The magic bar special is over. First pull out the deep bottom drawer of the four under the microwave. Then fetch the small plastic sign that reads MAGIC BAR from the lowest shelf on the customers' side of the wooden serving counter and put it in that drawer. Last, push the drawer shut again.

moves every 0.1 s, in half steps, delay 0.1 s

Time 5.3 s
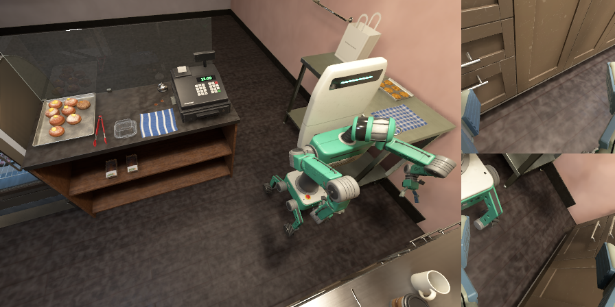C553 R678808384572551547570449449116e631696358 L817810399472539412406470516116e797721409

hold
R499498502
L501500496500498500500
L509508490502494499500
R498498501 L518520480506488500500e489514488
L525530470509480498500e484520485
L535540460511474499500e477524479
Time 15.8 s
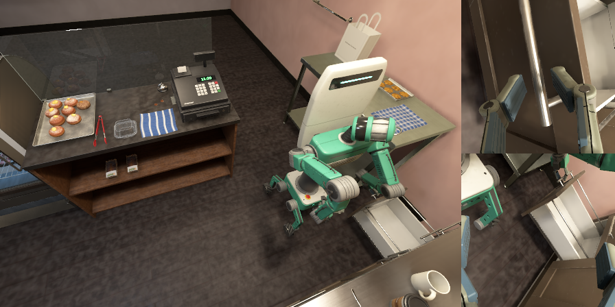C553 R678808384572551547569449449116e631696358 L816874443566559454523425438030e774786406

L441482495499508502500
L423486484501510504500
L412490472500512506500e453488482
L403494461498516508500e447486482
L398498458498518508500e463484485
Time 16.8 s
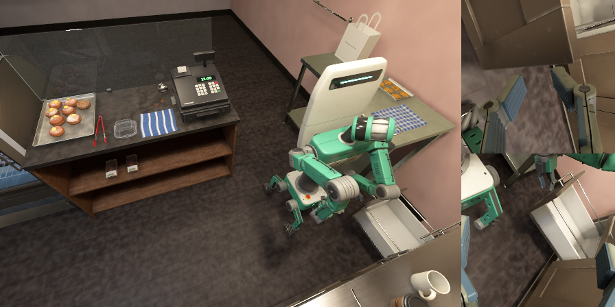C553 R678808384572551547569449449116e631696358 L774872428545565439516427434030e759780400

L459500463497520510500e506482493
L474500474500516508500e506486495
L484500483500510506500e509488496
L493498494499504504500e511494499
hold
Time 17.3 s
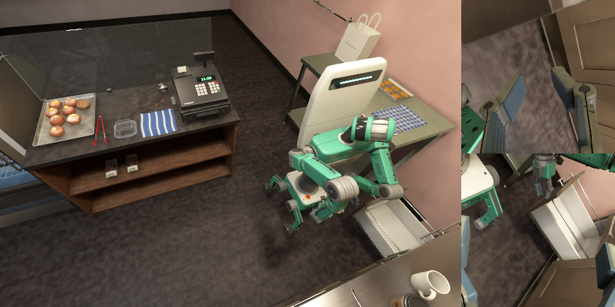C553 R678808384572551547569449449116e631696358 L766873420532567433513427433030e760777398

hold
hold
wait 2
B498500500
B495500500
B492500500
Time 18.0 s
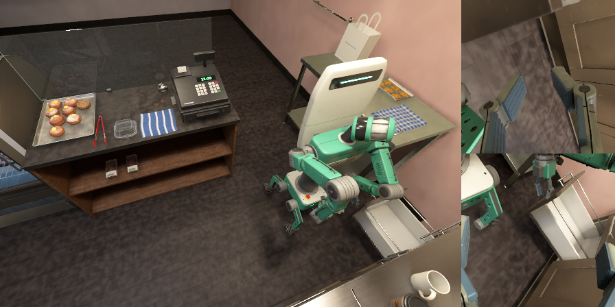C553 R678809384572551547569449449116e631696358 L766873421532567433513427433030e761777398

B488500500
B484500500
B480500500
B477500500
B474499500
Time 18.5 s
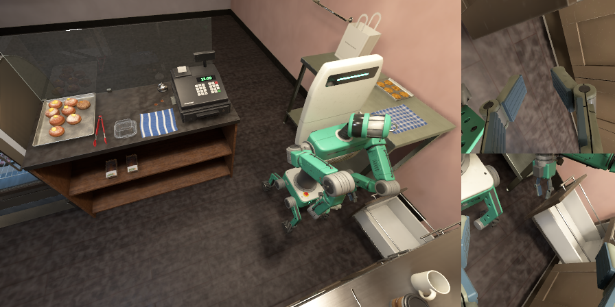C553 R675808392572551547569449449116e629696365 L763873428532567433513427433030e759777405

B471499500
B467499500
B464500500
B460500500
B457500500
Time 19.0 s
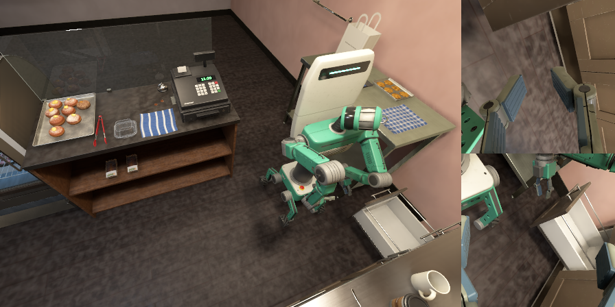C553 R669808407572551547569449449116e624696379 L757872443532567433513427433030e753777419

B454500500
B452499500
B449499500
B445499500
B443500500
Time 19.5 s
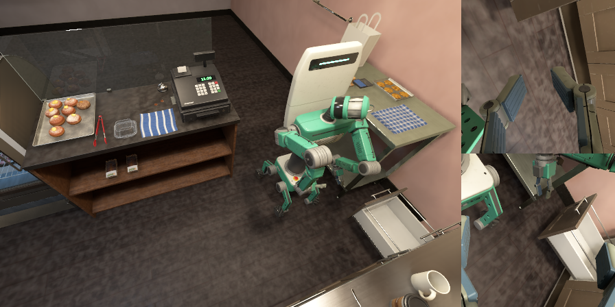C553 R661808430572551547569449449116e615696401 L749873466532567433513427433030e745777441

B440499501
B438499501
B436499500
B433500500
B431500500
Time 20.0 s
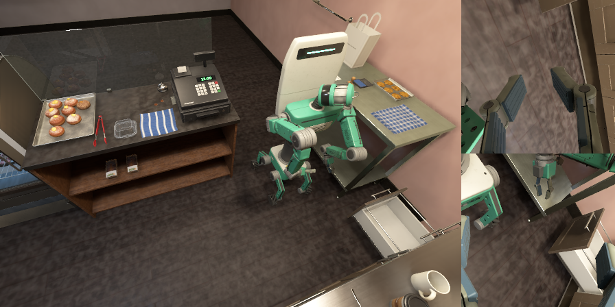C553 R650808459572551547569449449116e605696430 L738873495532567433513427433030e734777470

B429499500
B428499500
B427499500
B425499500
B423499500
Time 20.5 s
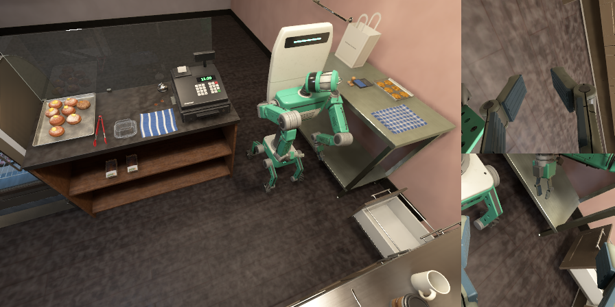C553 R637808493572551547569449450116e592696464 L725873530532567433513427433030e721777504

B421499501
B421499500
B420499500
B419499500
B419499501
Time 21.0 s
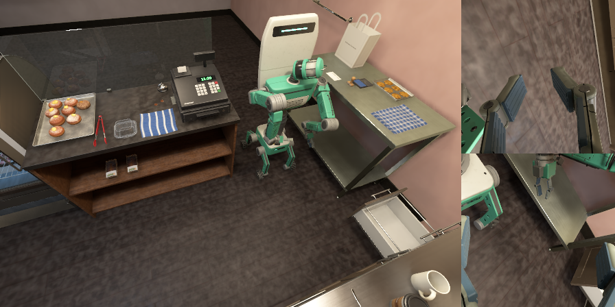C553 R623808531572551547570449450116e578696501 L711873567532567433513427433030e707777542

B419499500
B419499500
B418499500
B418500500
B418500500
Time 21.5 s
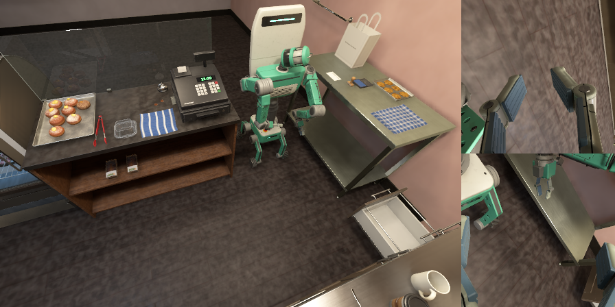C553 R608808570572551547570449450116e563696540 L696873607532567433513427433030e693777581

B419499500
B419499501
B420499501
B421499500
B422499500
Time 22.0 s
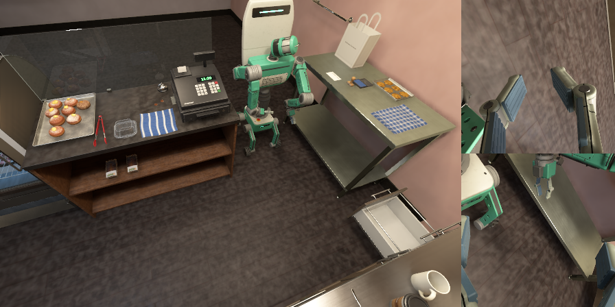C553 R594808609572551547570449450116e549696579 L682873645532567433513427433030e678777620

B424499500
B425499500
B426499500
B427499500
B430499500
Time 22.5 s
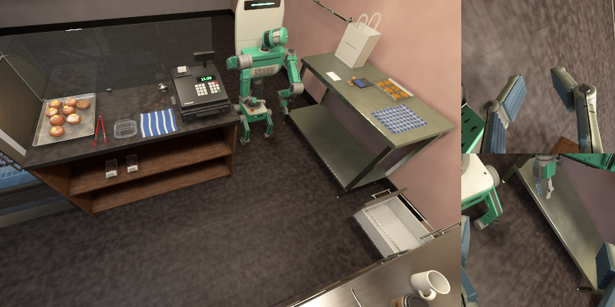C553 R580808645572551547570449450116e535696615 L668872682532567433513427433030e664777656

B431500500
B433500501
B436499501
B439499500
B440499500
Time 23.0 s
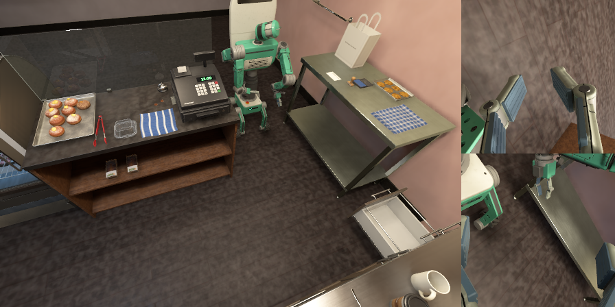C553 R568808677572551547570449450116e523696648 L656873714532567433513427433030e652777689

B443499500
B446499500
B449500500
B451500500
B454500500
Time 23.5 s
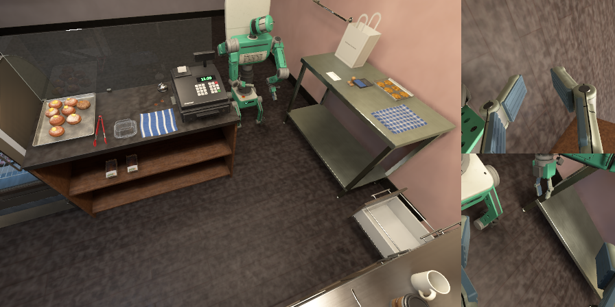C553 R558808703572551547570449450116e513696675 L646873740532567433513427433030e642777716

B458499500
B461499500
B464499500
B467500500
B470500500
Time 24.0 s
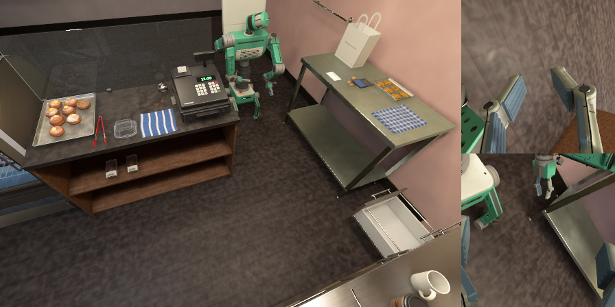C553 R551808722572551547570449450116e505696695 L638872759532567433513427433030e634777735

B474500500
B477500500
B481500500
B485500500
B489500500
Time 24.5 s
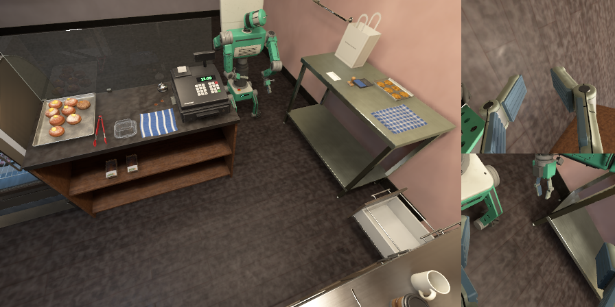C553 R547808734572551547570449450116e501696707 L634872770532567433513427433030e630777748

B492500500
B495500500
B498498499
B500493493
B500484484
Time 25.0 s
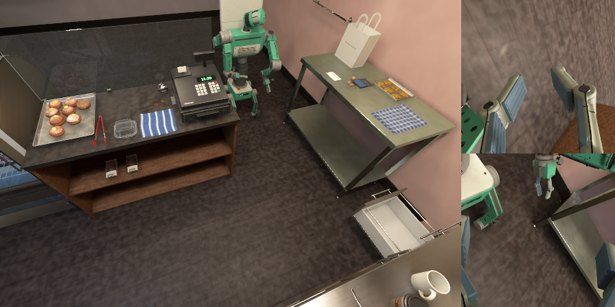C553 R545808736572551547570449450116e499696710 L633873773532567433513427433030e628777751

B500475474
B500465465
B499457456
B498450448
B498445441
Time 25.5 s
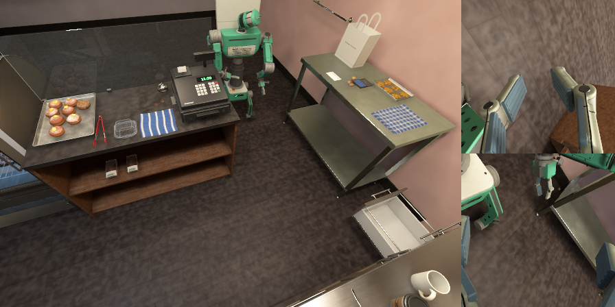C553 R521808732577551539563449442116e476696711 L612873758524567430505427432030e608776739

B497439435
B497434429
B496430425
B496427423
B495425421
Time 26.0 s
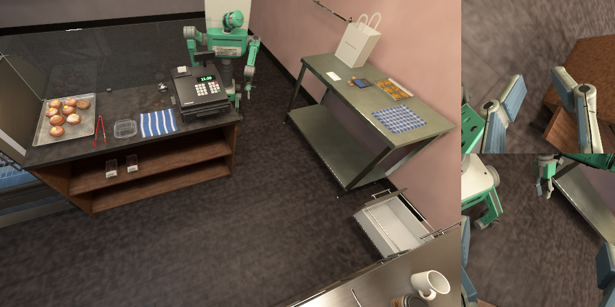C553 R469808733584551519547449428116e423696723 L564873736506567426488427433030e558776719

B495425420
B495426421
B496427423
B497431426
B497434430
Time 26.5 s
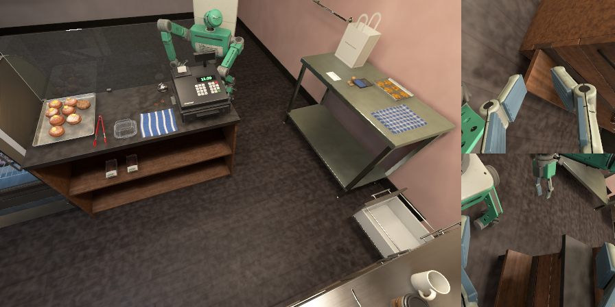C553 R413808749586551495526449418116e365696752 L505873726486567427470427438030e494777711

B497439436
B497445442
B498452448
B499460457
B500468466
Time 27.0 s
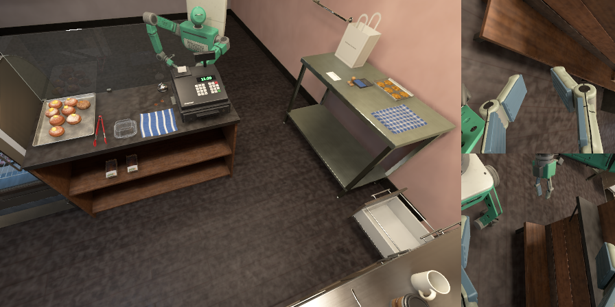C553 R374808771583551477508449415116e327696786 L459872729471567432458427446030e443777717

B500476475
B500485484
hold
hold
hold
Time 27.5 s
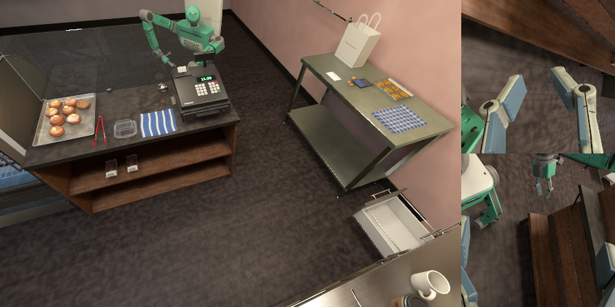C553 R363808780581551472502449414116e315696800 L446872732467567434455427449030e426777722

hold
hold
L499496502
B502500499
B506499496
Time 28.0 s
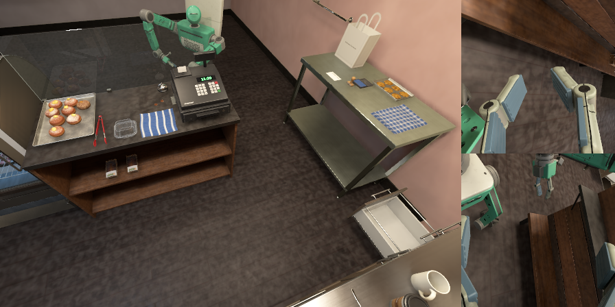C553 R363808779581551472502449414116e315696800 L446872732466567434455427449030e426777722

B512496493
B518493489
B524491485
R499498502 B530489481
B536486478
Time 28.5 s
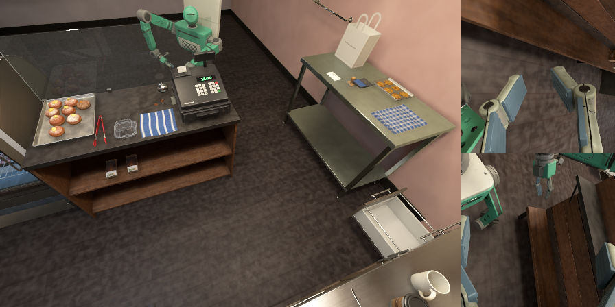C553 R355808776580551469499449414116e308696799 L436873726464567435453427451030e417777718

B542484475
B547482471
B551480468
B555478466
B559477464
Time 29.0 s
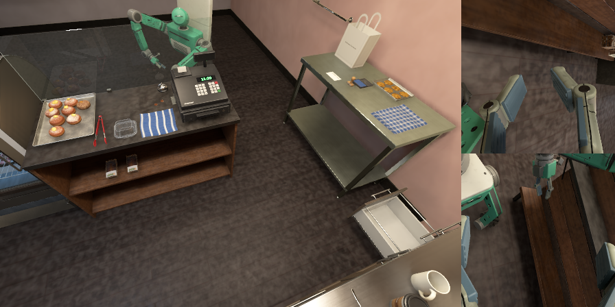C553 R331808769576551461491449415116e287696797 L406873711458567439448427455030e388777706

B563475461
B566474459
B568473457
B570472456
B571471456
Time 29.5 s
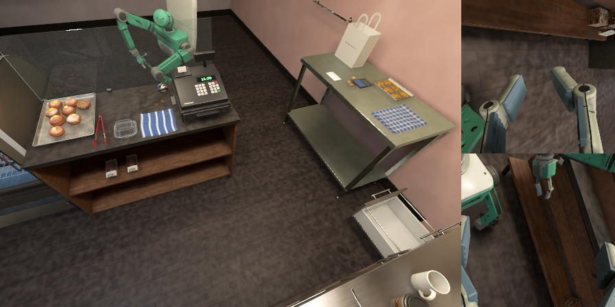C553 R294808764570551451479449417116e256696797 L360873696449567446442427463030e343777693

B572471455
B572471455
B573470454
B572470455
B571471456
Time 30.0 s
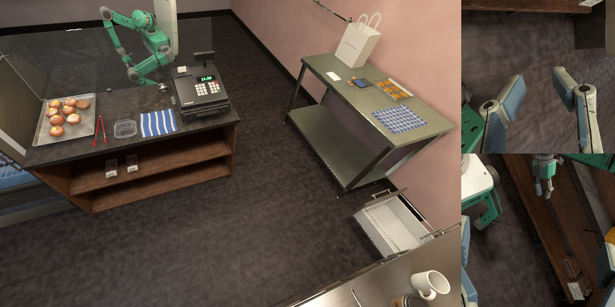C553 R252808764561551440466449421116e220696803 L307873686441567455437427473030e289777686

B569473457
B567473458
B564474460
B561476462
B557478464
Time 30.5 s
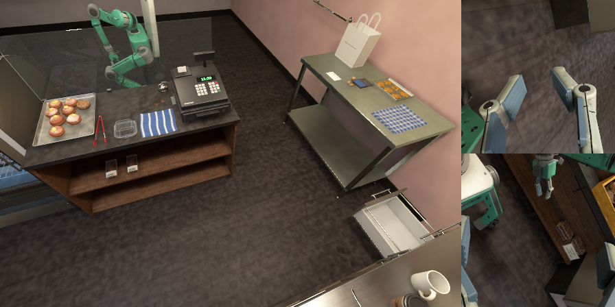C553 R214808770552551432454449427116e188696814 L256873685435567464434427483030e238777688

B554479466
B549481470
B544483473
B539485476
B534487479
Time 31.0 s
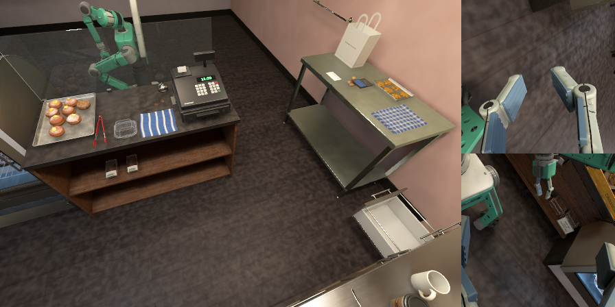C553 R187808779544551426447449433116e165696825 L219873689432567471432427490030e200777694

B527490483
B521492487
B515494490
B510496494
hold
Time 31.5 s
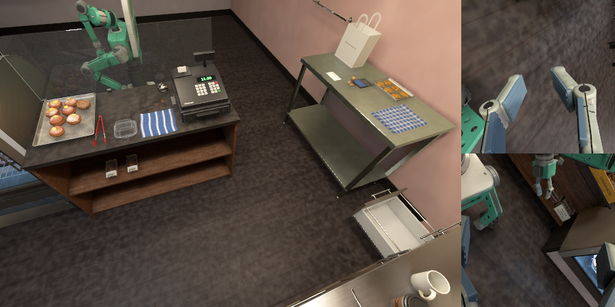C553 R174808784540551424443449436116e153696832 L202873693430567475432427494030e182777699

hold
hold
hold
hold
hold
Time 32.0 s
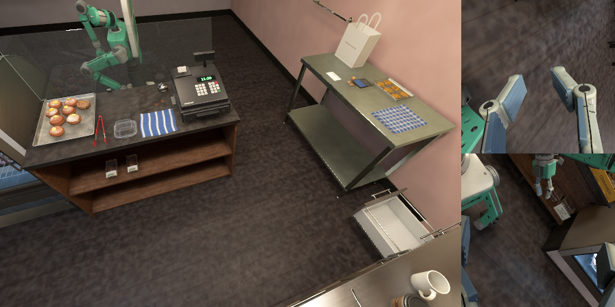C553 R174808784540551424443449436116e152696832 L202873693430567475432427494030e180777700

R502500501 L502500501
R502510501e499514498 L500510500e500510500
R502526499e501530498 L500526500e500526500
R502542499e498546499 L500542500e500542500
R500550500e494556500 L502552501e502550501
R500548500e494552500 L502548499e502548501
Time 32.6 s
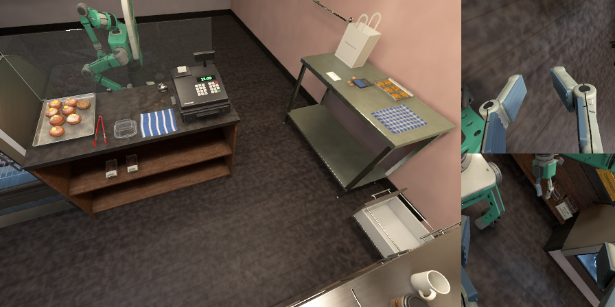C553 R174815784540551424443449436116e152701832 L202879693430567475432427494030e180782700

R502544501e496548499 L501544498e500544500
R502540501e501544498 L500540500e498540499
R502534501e505538497 L501534502e498538499
R500522500e509526498 L502522501e496528499
hold
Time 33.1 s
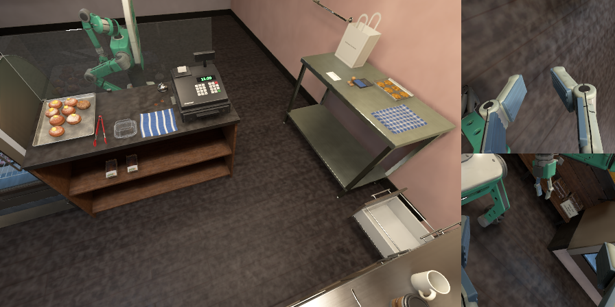C553 R174826784540551424443449436116e152713832 L202891693430567475432427494030e181794700

hold
R502496499
hold
hold
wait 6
L500500492498502499495
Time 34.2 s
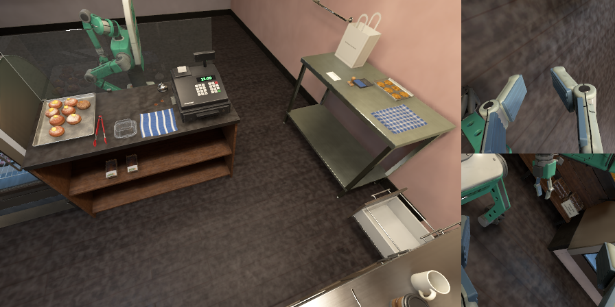C553 R174827784540551424443449436116e153714832 L202891693430567475432427494030e180795700

L502502480494504498500
L502506463488508497500
L501510446485510494500
L501514425479514492500
L503516409476518491500
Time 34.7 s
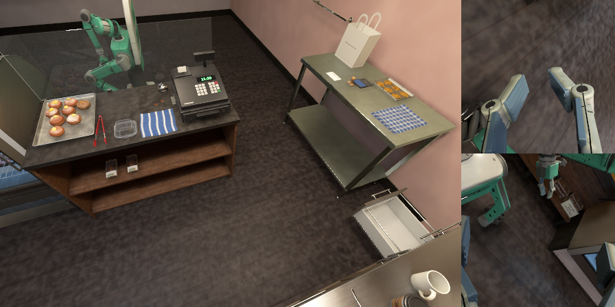C553 R174827784540551424443449436116e153714832 L202893684431567473430429504025e180796699

L504518401472520490500e511520478
L503520395470520489500
L504520393470520489500
L506522393470520487500
L504520393470520487500
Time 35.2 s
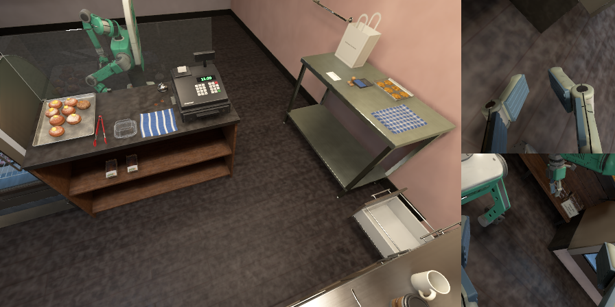C553 R174827784540551424443449436116e153714832 L202899658432566469427440534025e183802694

L502520392470520489500
L503520395470520489500e527534466
L503520395470520489500
L504520393470520489500
L504522393470520487500
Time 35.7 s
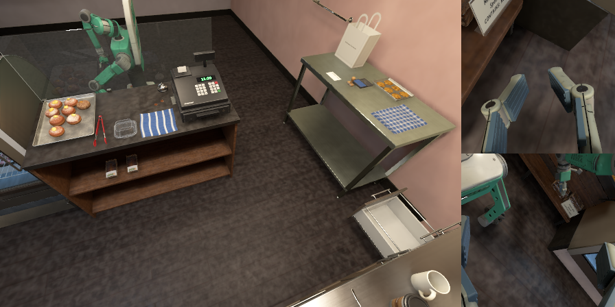C553 R174827784540551424443449436116e152714832 L203905631432564465431460560025e190810687

L503520397470520487500
L500520400472520490500
L495522409474516490500
L490524420478514491500
L484522439485510496500
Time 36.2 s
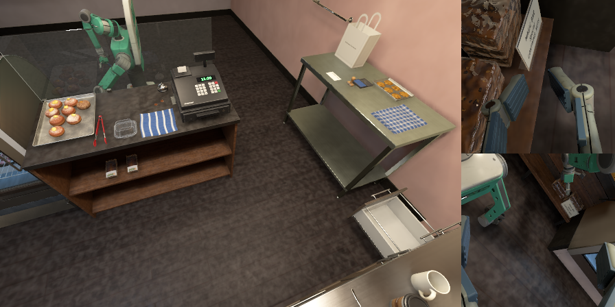C553 R174827783540551424443449436116e152714832 L202911605432562462440483578025e200821677

L484520454490506497500
L485514473494502498500
L489508486
L493502496
hold
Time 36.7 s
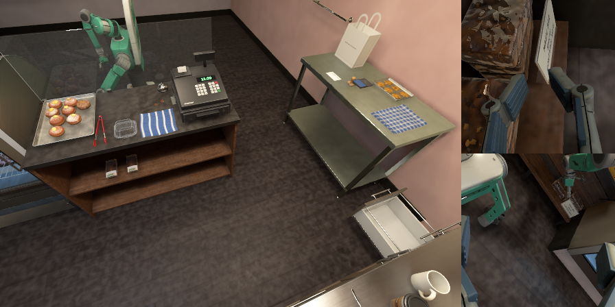C553 R174827783540551424443449436116e152714832 L199916596431561461444489582025e207825672

hold
hold
L496498501
L492500500499500498500
L486506498499498498500
L481508494499498498500
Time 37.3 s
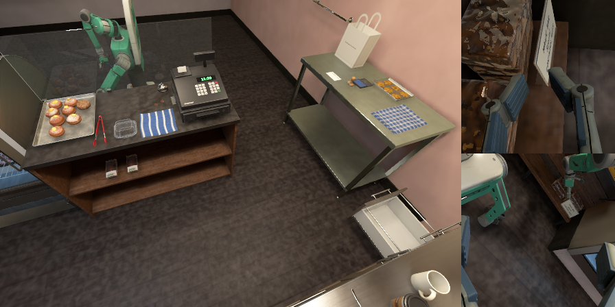C553 R174827783540551424443449436116e152715832 L198917596432561460443490582025e207825672

L476514491499498498500
L474516488
L476516491501498498500
L482512491
L488508492
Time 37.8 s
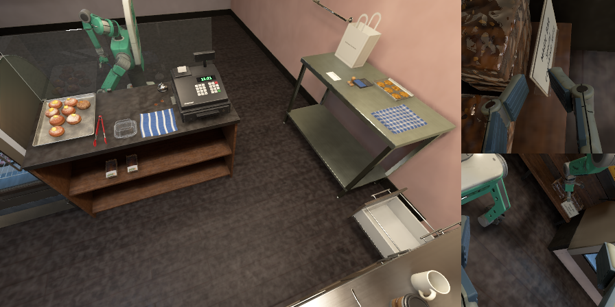C553 R174827783540551424443449436116e152715832 L192921594434562459442492581025e208825671

L495504494
L496500499
hold
hold
L502496501500500500475
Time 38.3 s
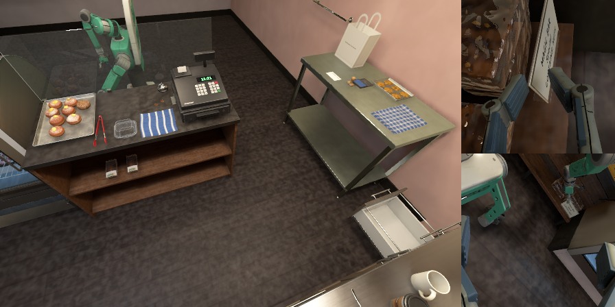C553 R174827783540551424443449436116e152715832 L190923593434563459442492581025e210826669

hold
hold
hold
hold
hold
hold
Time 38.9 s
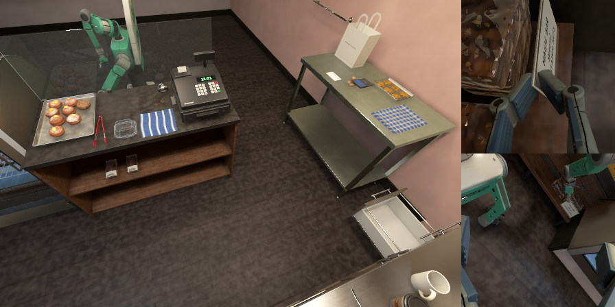C553 R174827783540551424443449436116e152715832 L190923592434563459442492581003e210826669

hold
L499490504
L498486508
L494478515
L493474525
L485466544
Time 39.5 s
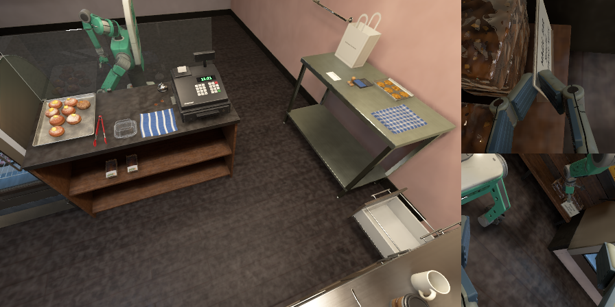C553 R174827783540551424443449436116e152715832 L189921594434563459442492581003e207825671

L480462561
L473460580
L471460592500502500500
L469458599502504501500e448458572
L470452602504504501500e452452572
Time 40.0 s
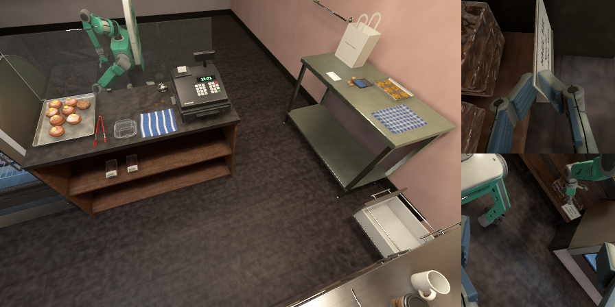C553 R174827783540551424443449436116e152715832 L184913610434563459442492581003e195817685

L473446600508506502500e456446564
L475440599510510503500e455430539
L478436596512512503500e455412506
L478432596513514504500e457400483
L478430596515514504500e465398477
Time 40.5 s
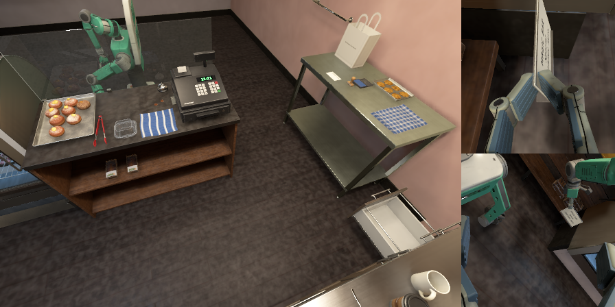C553 R174827784540551424443449436116e152715832 L178900636431565467447486584003e182800698

L480432596516514503500e472402481
L478430596516516503500e479408494
L480430596515516504500e484414499
L480428596515516504500e489416503
L480430596515514504500e493414494
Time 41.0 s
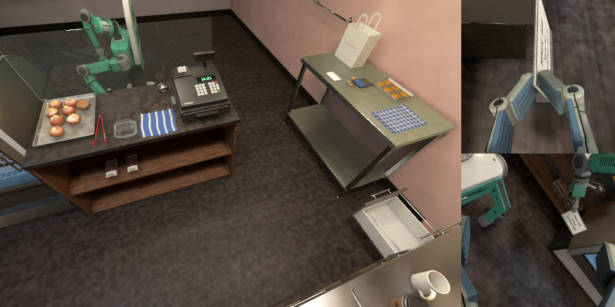C553 R174827784540551424443449436116e152714832 L173882660427566484458474587003e175776696

L478430596516514503500e499410498
L479430594516514503500e501414504
L481430594516516503500e506418500
L481430594515514504500e508422507
L482438584515512504500e510434517
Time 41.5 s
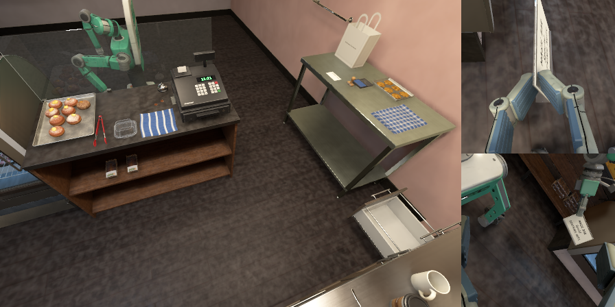C553 R174827784540551424443449436116e152714832 L168865685425566501469462587003e175753698

L485446573512512503500e508442521
L490460555510510503500e509458496
L493470540508506502500e509466476
L496482522e507482477
Le503494490
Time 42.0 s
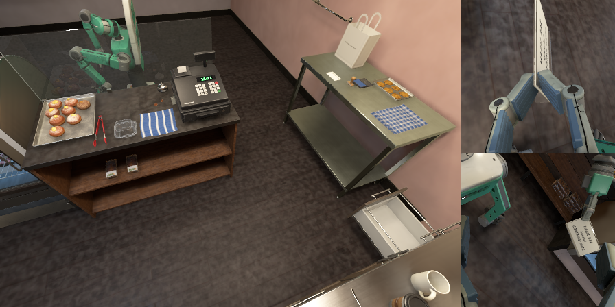C553 R174827784540551424443449436116e153715832 L165853702424563514477454586003e177740699

hold
L501498498
hold
B496501504
B490502512
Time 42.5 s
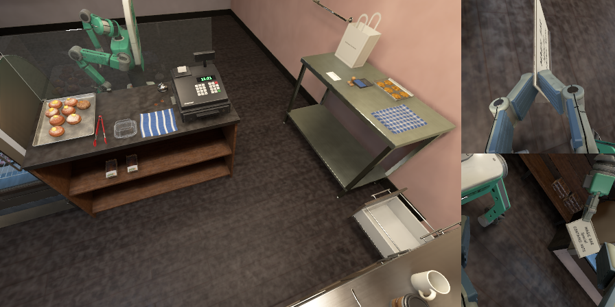C553 R174827784540551424443449436116e153714832 L164852702424563514477453585003e177739698

B481504522
B473506530
B466507539
B459507547
B452508555
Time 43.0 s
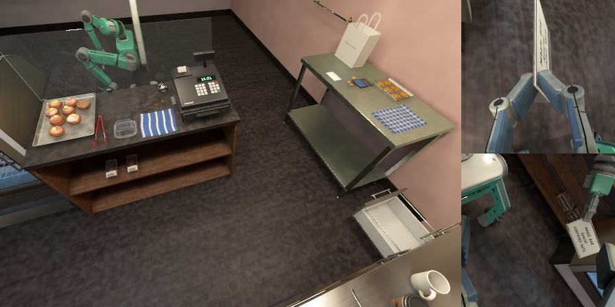C553 R186827777548551428450449430116e159714824 L185852695423563507469453583003e195739692

B446509562
B440510568
B436510573
B432510578
B429510582
